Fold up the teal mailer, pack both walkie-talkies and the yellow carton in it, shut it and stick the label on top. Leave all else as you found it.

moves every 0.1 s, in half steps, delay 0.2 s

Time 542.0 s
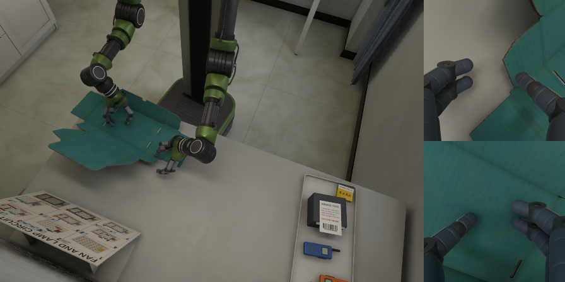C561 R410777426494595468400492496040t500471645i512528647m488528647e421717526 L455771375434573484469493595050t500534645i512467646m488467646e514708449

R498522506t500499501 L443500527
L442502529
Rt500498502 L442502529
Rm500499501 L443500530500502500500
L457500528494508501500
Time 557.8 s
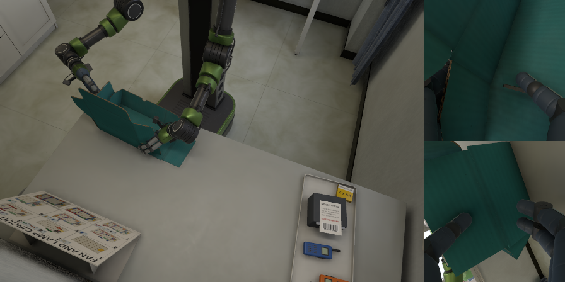C561 R391758447561550439479585549054t500464645i512535646m488535646e416720543 L441774398419557486517546587050t500534645i512467647m488467646e514717469

R528508493521502505500t500495500i500503500 Lm500501500
R525508493518502509500t500494500i500504500m500504500
R525508493518502509500t500495500i500503500
R525508493517502507500t500493500i500505500m500505500
R525508493516500509500
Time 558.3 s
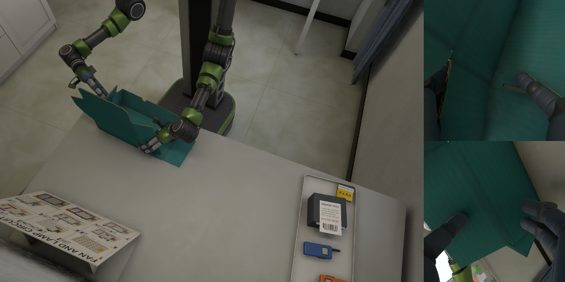C561 R396760446561557445481578559066t500457645i512540646m488540646e419721544 L441774398419557486517546587050t500534645i512467647m488467646e514717469

R521508495515508511500t500492500i500505500m500506500 Li500501499
R519506501513520517500t500493500
R514506508512532521500t500492499i500505500m500505500 Lm500501501
R512502511509538524500i500504500
R511500513509538524500t500494500i500506500m500505500
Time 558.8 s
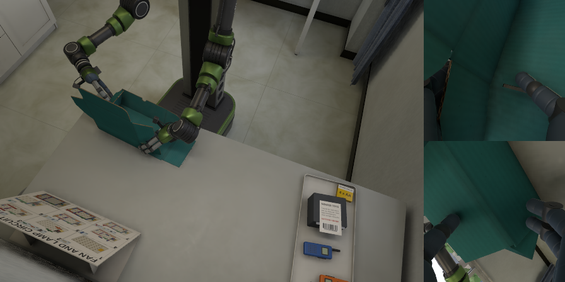C561 R400761446552566446480571568082t500447645i512546646m488547646e425722549 L441774398419557486517546587050t500534645i512467646m488467646e513717469

R509500512511534515500
R509500512512526507500t500495500i500506500m500506500
R507500510514522501500t500497500i500504500 Li500502500
R507502510515518496500t500496500i500505500m500506500
R506502509515516496500t500498501m500504500
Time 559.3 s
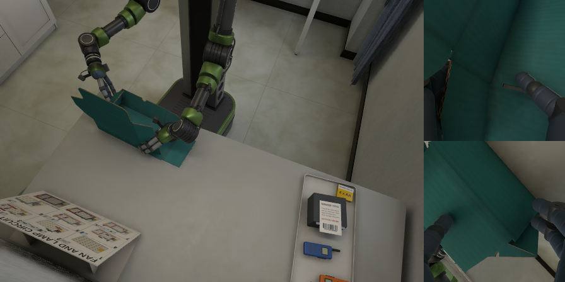C561 R401761448534574442489564576097t500439645i512554647m488554646e434722560 L441774398419557486517546587050t500534645i512467646m488467647e513717469

R507502510513514492500t500496501i500505500m500505500 Lm500502499
R508502509513514489500t500498501
R510502507512514484500t500497501i500505500m500505500
R510504507510514483500i500504500
R512504507507514478500i500504500m500504500
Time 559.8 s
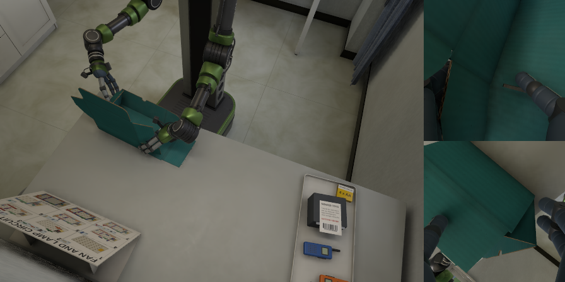C561 R403761450532577445500558582110t500433645i512560647m488560646e437721563 L441774398419557486517546587050t500534645i512467647m488468646e513717469

R515504503502514470500 Li500502500m500500501
R513504502500512470500t500502500
Rt500504500
hold
Rt500505501
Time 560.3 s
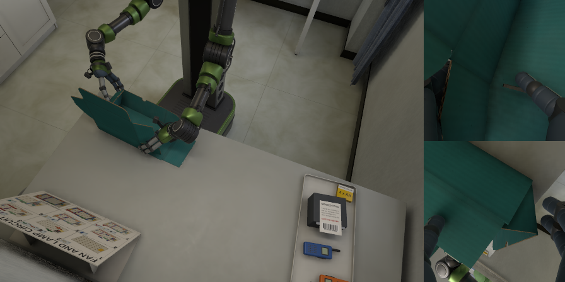C561 R405761451540572443517555582116t500431645i512564647m488564647e438721565 L441774398419557486517546587050t500534646i512467647m488467647e513717469

R501504498t500505501
Rt500506501 Lm500500499
Lt500518501
Rt500506502
Lm500501500
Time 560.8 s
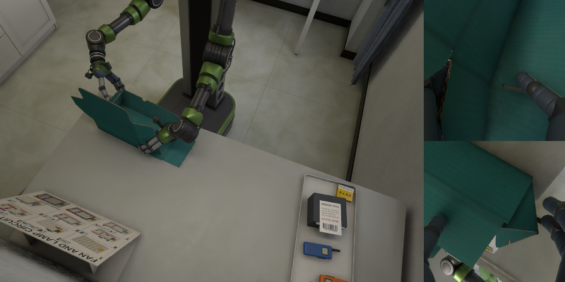C561 R405762451541571443519555582113t500434645i512564647m488564647e438721565 L441774398419557486517546587050t500534645i512467647m488467646e513717469

R501502498t500504501
R501502496499498504500t500507502i500497501m500496501
R500502493498496509500t500513502i500491502m500491502
R500502490498494513500t500523502i500484502m500484502
R499502487495494516500t500523501i500485501m500485501
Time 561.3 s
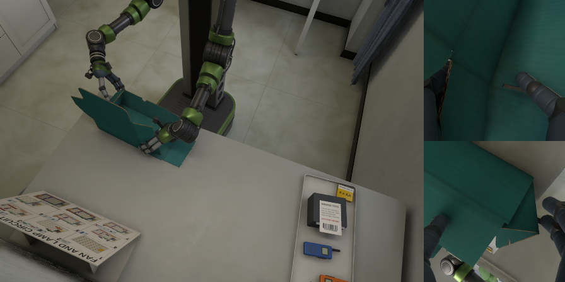C561 R405761451540571442518556581106t500437646i512561648m488560647e438721565 L441774398419557486517546587050t500534645i512467647m488467646e513717469

R499502487494494518500t500525500i500484501m500482501
R498502486494494518500t500519499i500488500m500486500
R498504486493494520500t500519496i500485497m500483497 Lm500501501
R499502484493494520500t500513496
R500502483491494523500t500502498i500493498m500495498
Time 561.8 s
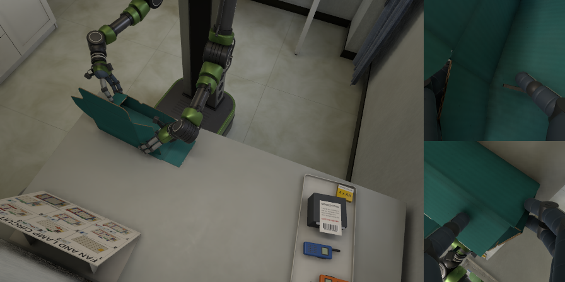C561 R405762449534573441508560580060t500465646i512543648m488541648e437721565 L441774398419557486517546587050t500534645i512467647m488467646e513717469

R501500481492492524500t500494501i500496499m500501500
R501502481499490524500t500483501i500504499m500510500
R504506481508488526500t500489501i500498500m500504500
R507510480520486527500t500488500i500501500m500506500
R510512483530486527500t500494500i500499500m500502500 Lm500502499
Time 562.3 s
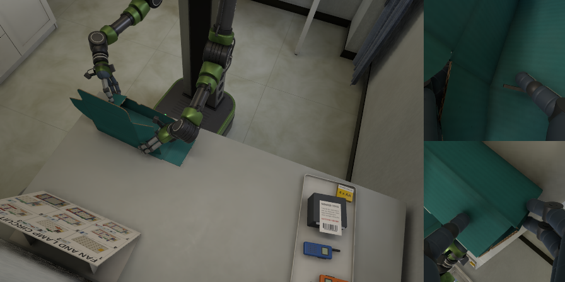C561 R405762446525578443493561579073t500456645i512546646m488545646e436721564 L441774398419556486517546587050t500534645i512467647m488467647e513717469

R510514483536488529500i500499500
R511514485539490531500t500500501
R508516486542494531500t500509500i500494500m500494500
R505520489543496529500t500518499i500488500m500488500
R504522488545496523500t500526496i500482498m500481498
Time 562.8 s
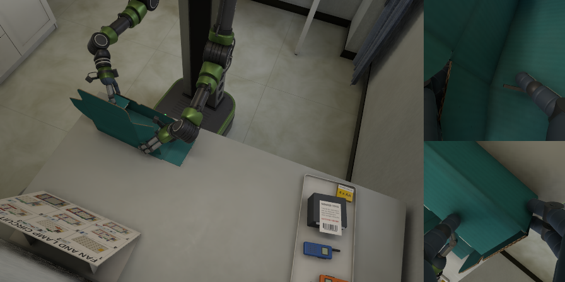C561 R407765445514591462479541589077t500452645i512545646m488546646e432722559 L441774398419556486517546587050t500534645i512467647m488468646e514717469

R503524490546498519500t500522496i500483498m500482498 Lm500500501
R500526490547504514500t500515497i500482498m500482498
R497528490546512511500t500503500i500490500m500490500 L499522504
R494530491545518510500t500496501i500499500m500499500 Lm500501500
R492530491543524509500i500502500m500501500 Lt500519501
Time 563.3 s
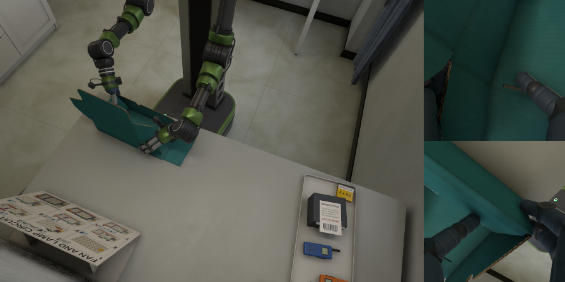C561 R407769445502600491476509597043t500476642i512536646m488536646e428722548 L441774398419556486517546587050t500534645i512467647m488467647e513717469

R489530495537532507500t500495501i500503500m500502500
R486524499530536507500t500495500i500504500m500503500 Li500502499
R489516502519528504500t500496500
Ri500502500m500502500
Rt500498501i500498500m500499500 Lm500501499
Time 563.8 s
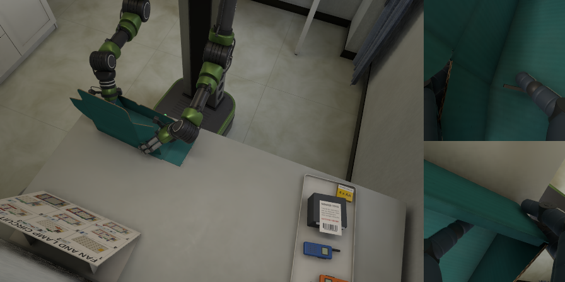C561 R405774445499599515494485599055t500468643i512540646m488540646e425720537 L441774398418556486517546587050t500534646i512467646m488467647e514717469

Rm500497500
hold
Li500501500
R493504502500498500500t500498500i500501500m500501500
R490506507500484503500t500497500
R485508514501468506500 Lt500518501
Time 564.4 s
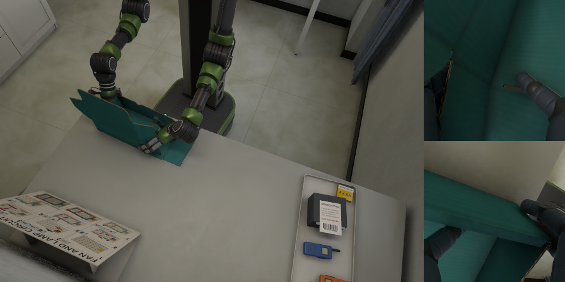C561 R405774445499599516497484599056t500466644i512538646m488539646e425720536 L441774398418556486517546587050t500534646i512467646m488467646e514717469

R482508514500456507500 Lm500500501
R482506511501448506500
R479506505500442507500
R478506499497438510500t500503500
R477506491493434517500t500505500 Lm500502500
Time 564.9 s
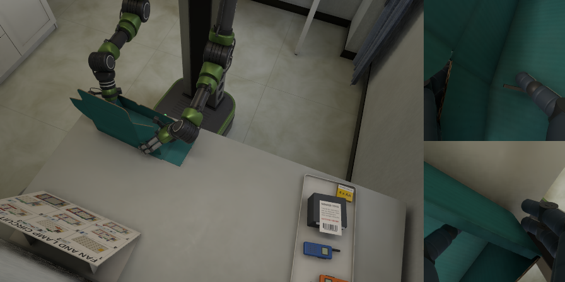C561 R403774446491599514471484594062t500460644i512539646m488539646e425720538 L441774398418556486517546587051t500534646i512467646m488466647e514717469

R476506482487430525500t500500502i500495501m500495501 Li500501500
R475508474479428532500
R474508468471428536500i500495501m500495501
R476508468466428537500t500501500i500495500m500495500
R476506468461432536500t500501500i500495500m500495500 Li500502501m500502500
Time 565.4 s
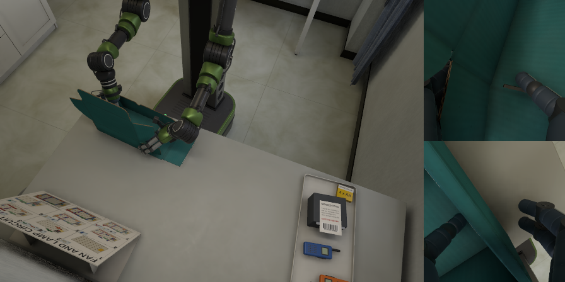C561 R398775442473596497435484574060t500458645i512535647m488535647e425721540 L441774398418556486517546587050t500534646i512467646m488467647e513717469

R478504469459436532500t500501500i500495500m500495500
R480502470461444526500t500501500i500495500m500495500
R485500477470460518500i500495500m500495500 Li500501500
R491500486482478511500t500501500i500495500m500495500
R496500492490490507500i500495500m500495500 Li500501499
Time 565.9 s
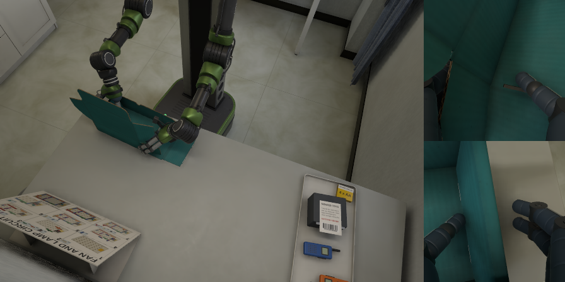C561 R394776436463585461413484547054t500457645i512528647m488528647e427722547 L441774398418556486517546587050t500534646i512467647m488467647e514717469

Ri500495500m500495500
R498502499496498502500i500495500m500495500
R498502499496500502500i500495500m500495500 Lm500502499
Ri500495500m500495500
R498502499496500502500i500495500m500495500 Li500500499
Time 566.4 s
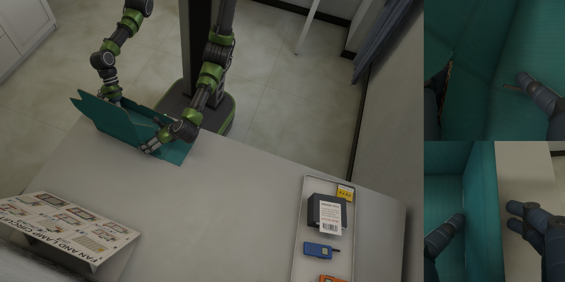C561 R394775435463581456412483544046t500457645i512520647m488520647e428722548 L441774398418556486517546587050t500534646i512467647m488467647e514717469

R498500499496500502500i500495500m500495500
Ri500495500m500495500 Lm500500501
R498500499496500502500i500495500m500495500
Ri500495500m500495500 Li500501500
R500502497496500502500i500495500m500494500
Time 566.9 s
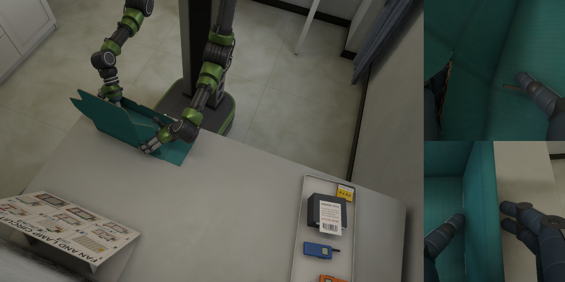C561 R394775435462580454412483544039t500457645i512513647m488513647e428722549 L441774398418556486517546587050t500534646i512467646m488467647e514717469

Ri500495500m500494500 Lm500501500
R498500499496500499500i500494500m500494500
R498500499496500499500t500503500i500498499m500498499
R497500500494500498500t500513499i500493496m500493496
R498500499t500522496i500488493m500488493
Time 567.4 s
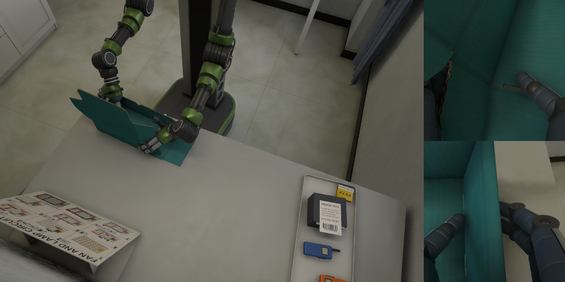C561 R394775434462579452412484544032t500457645i512506647m488506647e428722550 L441774398418556486517546587050t500534646i512467646m488467647e514717469

R500500500494500498500t500515498i500491496m500492496 Li500501501
R500498500494498498500t500515497i500490495m500492496
R500496500494498498500t500515497i500489494m500491495
R500496500495498496500t500518497i500485494m500488495
R500496500495500496500t500517497
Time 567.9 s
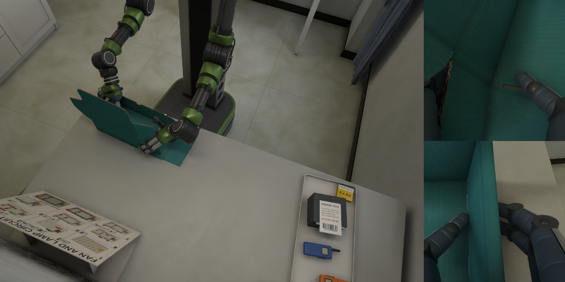C561 R393775434463577448411487544023t500464645i512505645m488503644e429722551 L441774398418556486517546587050t500534646i512467647m488467647e514717469

R500496500495500496500m500487495 Li500500499m500501499
R500496500494500498500t500517496i500484492m500486493
R501496498494500498500t500518495i500482490m500484492
R501496498494500498500t500520494i500481489m500483490
hold
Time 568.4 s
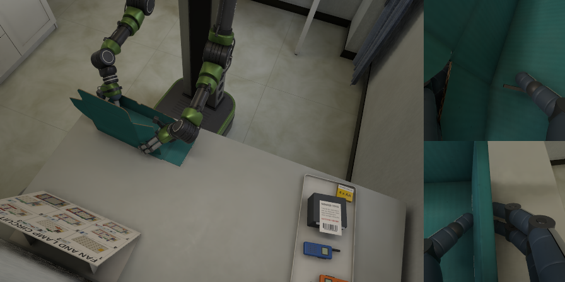C561 R393775435464576446411490545014t500470644i512502645m488500644e429722552 L441774398419556486517546587050t500534646i512467646m488467646e514717469

R505496496495498496500t500518494i500479489m500480490
R507496498495498496500i500479490 Li500501500m500500501
R507496498494498495500i500480489
Ri500480488m500481489
hold
